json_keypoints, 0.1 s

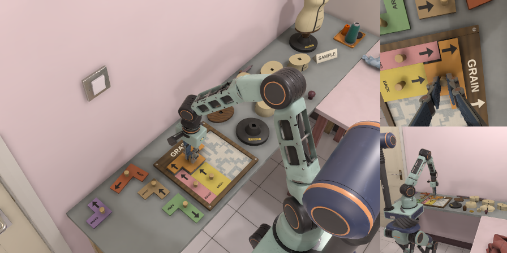R 495 -43 53, 1 -1 -100, 100 4 1, 16. Base. Camera -40 602 1284, 40 -48 -78, -76 -65 0
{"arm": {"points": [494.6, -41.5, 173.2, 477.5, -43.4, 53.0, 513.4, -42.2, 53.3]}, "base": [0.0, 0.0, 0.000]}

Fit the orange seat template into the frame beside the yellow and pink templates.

{"arm": {"points": [494.9, -41.9, 171.1, 485.5, -43.1, 51.1, 505.5, -42.5, 51.2]}, "base": [0.0, -0.1, 0.000]}
